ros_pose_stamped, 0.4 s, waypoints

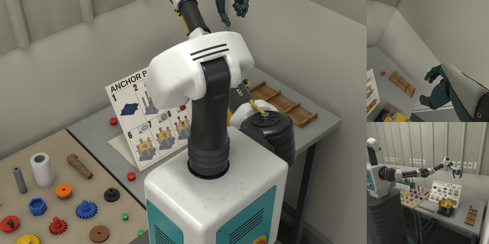R 532 -638 423, -19 -18 -97, 5 -98 17, 42, tips 15 19 124, 24 75 125, 6 75 125, -10 41 66, -21 39 60. Base. Camera -429 409 1237, 57 -49 -66, -67 -75 -2
pose: {position: {x: 0.5318, y: -0.6383, z: 0.4232}, orientation: {x: 0.991, y: 0.018, z: -0.095, w: 0.090}}
gripper: {position: 0.0415}
thumb: {thumb_x: 0.0152, thumb_y: 0.0186, thumb_z: 0.1242}
index: {index_x: 0.0237, index_y: 0.0749, index_z: 0.1255}
middle: {middle_x: 0.0060, middle_y: 0.0752, middle_z: 0.1251}
ring: {ring_x: -0.0101, ring_y: 0.0406, ring_z: 0.0662}
little: {little_x: -0.0212, little_y: 0.0388, little_z: 0.0598}
base: {forward: 0.0000, left: 0.0000, turn_left: 0.000}

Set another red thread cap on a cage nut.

pose: {position: {x: 0.5318, y: -0.6386, z: 0.4233}, orientation: {x: 0.991, y: 0.018, z: -0.095, w: 0.090}}
gripper: {position: 0.0418}
thumb: {thumb_x: 0.0151, thumb_y: 0.0187, thumb_z: 0.1242}
index: {index_x: 0.0232, index_y: 0.0754, index_z: 0.1259}
middle: {middle_x: 0.0053, middle_y: 0.0754, middle_z: 0.1256}
ring: {ring_x: -0.0102, ring_y: 0.0407, ring_z: 0.0657}
little: {little_x: -0.0209, little_y: 0.0392, little_z: 0.0595}
base: {forward: 0.0001, left: -0.0017, turn_left: 0.240}
